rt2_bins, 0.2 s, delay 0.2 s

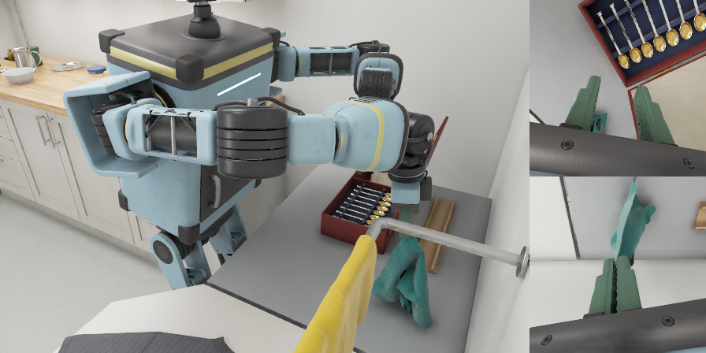R 512 -41 251, 14 0 -99, -22 98 -3, 2. L 355 186 249, -1 0 -100, 68 74 -1, 37. Base. Camera 608 -719 750, -45 74 -50, 86 51 -2

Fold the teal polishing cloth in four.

0 119 127 143 126 132 151 255 128 128 128 128 128 128 170 128 128 128
